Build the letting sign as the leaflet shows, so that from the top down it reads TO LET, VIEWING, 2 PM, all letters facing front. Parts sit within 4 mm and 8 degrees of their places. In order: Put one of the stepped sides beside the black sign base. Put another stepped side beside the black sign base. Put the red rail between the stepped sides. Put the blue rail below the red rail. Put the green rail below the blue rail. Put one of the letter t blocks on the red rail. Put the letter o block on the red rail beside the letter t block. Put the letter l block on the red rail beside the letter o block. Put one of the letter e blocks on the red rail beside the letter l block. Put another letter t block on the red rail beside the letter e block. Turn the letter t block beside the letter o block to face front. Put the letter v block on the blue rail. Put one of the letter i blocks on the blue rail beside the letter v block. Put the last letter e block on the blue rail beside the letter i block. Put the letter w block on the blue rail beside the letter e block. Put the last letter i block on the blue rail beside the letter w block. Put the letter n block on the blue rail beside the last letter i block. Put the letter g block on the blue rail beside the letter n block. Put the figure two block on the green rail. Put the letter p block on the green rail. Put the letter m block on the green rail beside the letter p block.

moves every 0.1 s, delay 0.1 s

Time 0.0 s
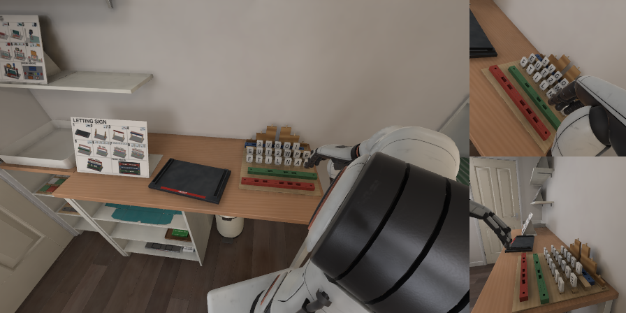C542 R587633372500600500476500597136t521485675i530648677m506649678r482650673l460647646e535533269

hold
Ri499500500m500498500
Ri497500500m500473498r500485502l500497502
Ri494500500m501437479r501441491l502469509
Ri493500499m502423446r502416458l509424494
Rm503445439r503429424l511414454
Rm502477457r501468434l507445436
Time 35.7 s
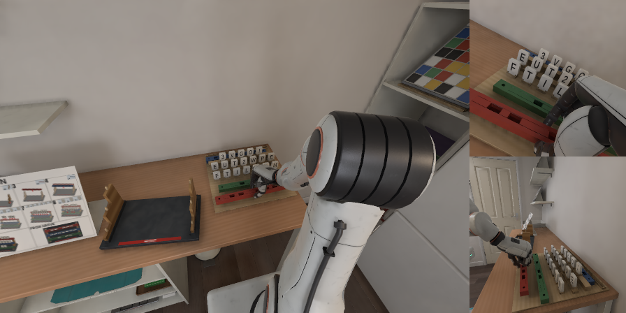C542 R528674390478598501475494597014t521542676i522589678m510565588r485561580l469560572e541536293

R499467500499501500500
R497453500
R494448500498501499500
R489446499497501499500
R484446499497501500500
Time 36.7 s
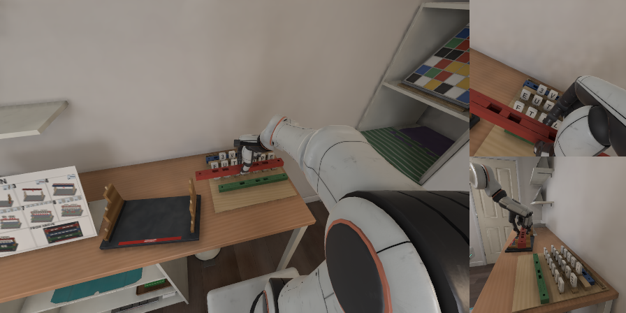C542 R506631388480598496479500598013t521542676i522589678m510565588r485561580l469560572e537534263

R445489494499501501500
R445493494499502502500
R445497493500502502500
R446500492500502502500
R445501492501502502500
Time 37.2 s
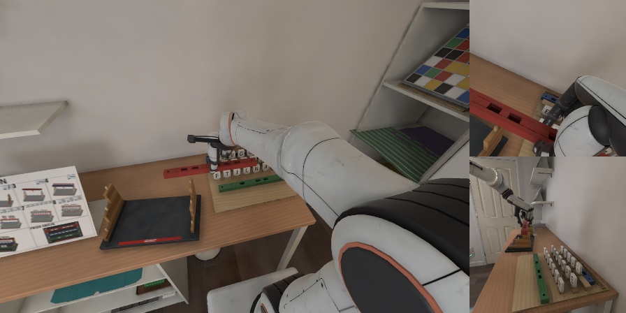C542 R476628384480598495483501598013t521542676i522589678m510565588r485561580l469560572e539533266

R446502492
R445502491501502502500
R445502490501502502500
R447500490501502502500
R446499490502502502500
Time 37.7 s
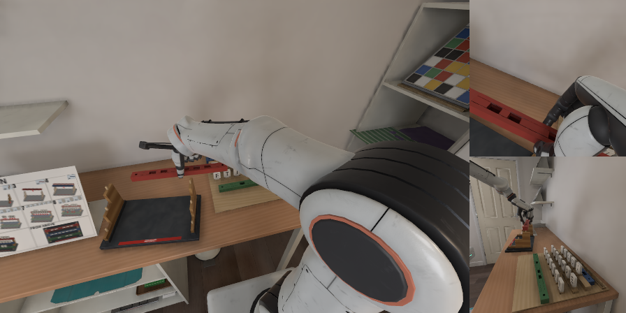C542 R446629380479598498487499599013t521542676i522589678m510565588r485561580l469560572e533533275

R447499490502502502500
R448501490502502501500
R453504491
R467510493501501502500
R482515496
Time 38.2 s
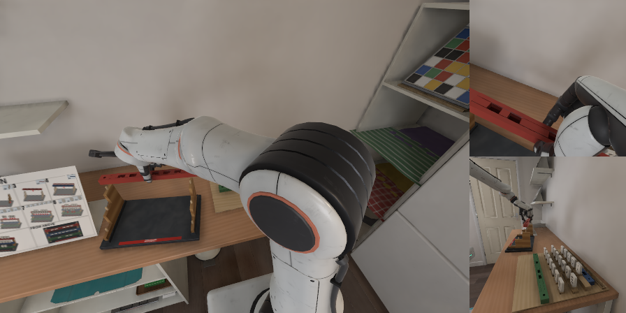C542 R420632375478598502490496599013t521542676i522589678m510565588r485561580l469560572e521536283

R494510498
hold
hold
R503499500501500500500t503517496
R502499500
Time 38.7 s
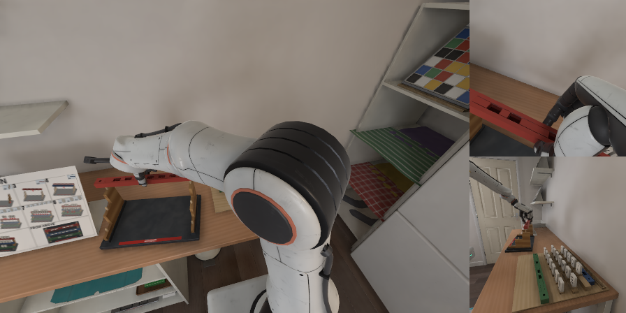C542 R418635375477597503490495599013t521542676i522589678m510565588r485561580l469560572e519536284

hold
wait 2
R502499499
R503499499
hold
R502498500
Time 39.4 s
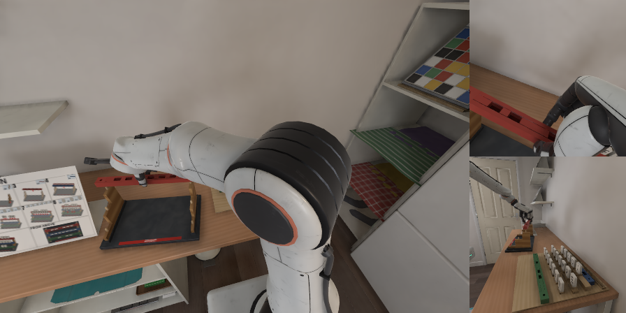C542 R419635375477597503490495599014t522542677i522589678m510565588r485561580l469560572e519536284

hold
hold
R501500499
R502502500499499500500
R502504500
R502504501
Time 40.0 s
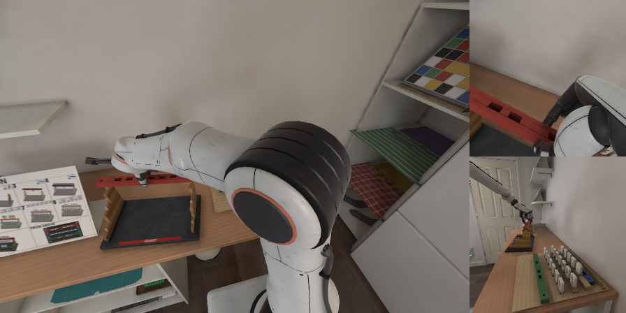C542 R419636375478597502489496599014t522542677i522589678m510565588r485561580l469560572e519536284

R501504500500500499500
R501504499
R501504499
R501504499
R501504500
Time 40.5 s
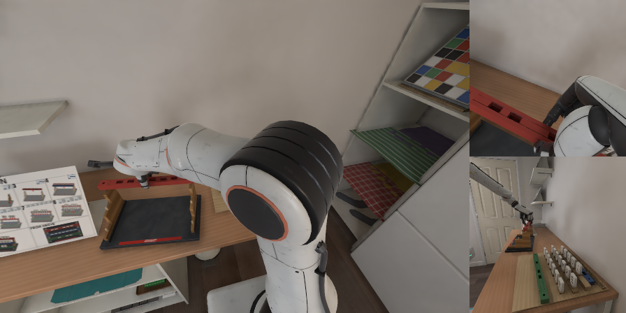C542 R419639375479598502489496599014t522542677i522589678m510565588r485561580l469560572e518536285

R501505499
R502505499
R502504499
R501504500
R501503500
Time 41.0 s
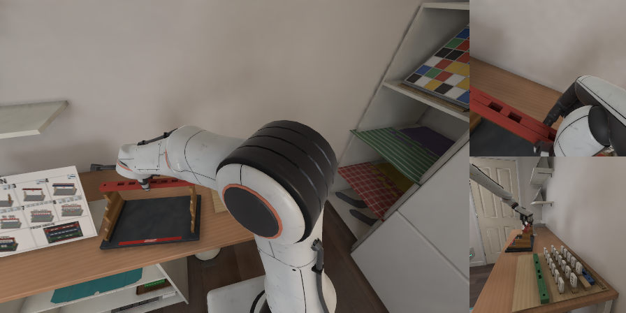C542 R419642375479598502489496599014t522542677i522589678m510565588r485561580l469560572e516537286

hold
R501499500
hold
R501499499
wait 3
R502499500t501510498i501491498
Rt500501500i500499500
Rt500499500i500501500
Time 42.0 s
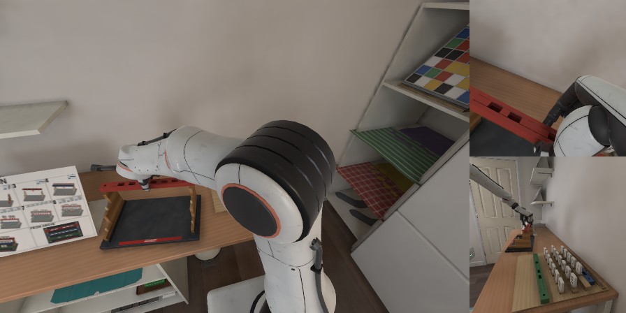C542 R419642375479598502489496599016t522540677i522591678m510565588r485561580l469560572e516537286

Rt500499500i500501500
R501499499t500498500i500502500
R501497499t500498500i500502500
R501487499t500494500i500507500m500500503r500498503l500499502
R503477500500499500500t500496500m500496507r500499505l501497507
R513473508499494497500t499497500i499504500m499499508r501496507l501498505
R525476519498490494500m499500508r500498508l501498508
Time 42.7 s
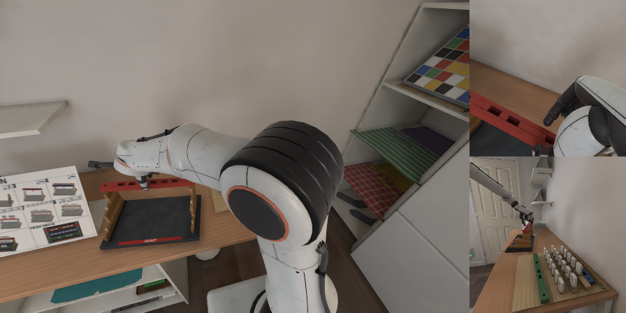C542 R419637375478598502489496599024t522535677i522597678m510563592r486559582l469558575e518536285

R534486529497487492500m499500505r500500505l501499506
R537497533497486492500m500500503r500501505l501499506
R538505535498485492500m500500503r500500503l500500502
R539507535499484492500m500500503r500500503l500500501
R539508534499484492500m500500503r500499502
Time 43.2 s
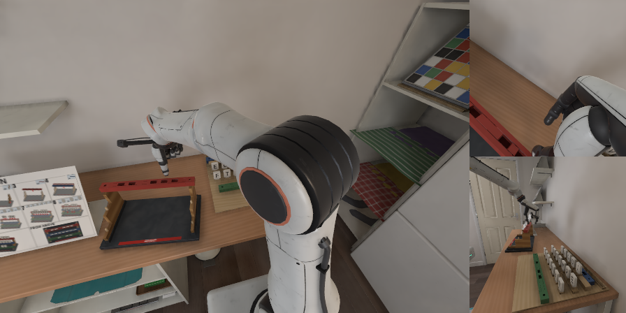C542 R436632390493600494465503594025t521534677i521598678m509562600r486558592l470556584e521536289

R537508532499484492500m500500503
R536508531500483492500m500500503
R535508530501483492500m500500503
R536508530501483492500
R536508530500483493500l501500501
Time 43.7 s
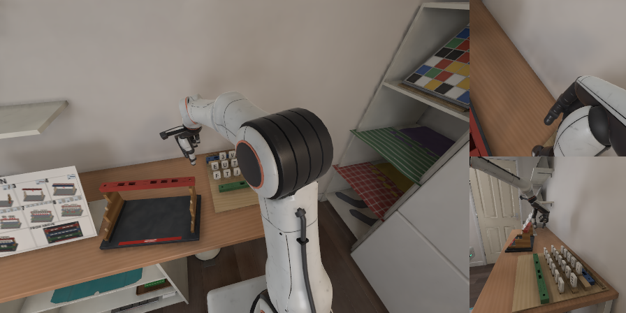C542 R457637407510599493439512578024t521534677i521598678m509562604r486557594l469556584e521540301

R536508530500483493500
R536508530500483493500
R535508529500483493500
R535508528501483494500
R536509529501483494500
